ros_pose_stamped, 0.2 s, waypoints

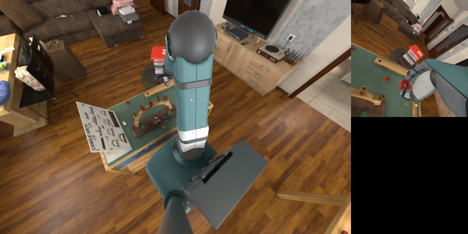R 502 -209 1097, -1 1 -100, 89 -46 -2, 25, tips 15 27 124, 24 68 125, 6 65 125. Base. Camera -9 131 1687, 38 -31 -87, -63 -77 0
pose: {position: {x: 0.5020, y: -0.2091, z: 1.0968}, orientation: {x: -0.854, y: -0.520, z: 0.003, w: 0.007}}
gripper: {position: 0.0246}
thumb: {thumb_x: 0.0151, thumb_y: 0.0271, thumb_z: 0.1241}
index: {index_x: 0.0243, index_y: 0.0680, index_z: 0.1251}
middle: {middle_x: 0.0058, middle_y: 0.0654, middle_z: 0.1249}
base: {forward: 0.0000, left: 0.0000, turn_left: 0.000}

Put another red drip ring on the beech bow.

pose: {position: {x: 0.5021, y: -0.2091, z: 1.0707}, orientation: {x: -0.854, y: -0.520, z: 0.004, w: 0.007}}
gripper: {position: 0.0094}
thumb: {thumb_x: 0.0151, thumb_y: 0.0362, thumb_z: 0.1221}
index: {index_x: 0.0235, index_y: 0.0633, index_z: 0.1241}
middle: {middle_x: 0.0058, middle_y: 0.0614, middle_z: 0.1237}
base: {forward: 0.0000, left: 0.0000, turn_left: -0.001}
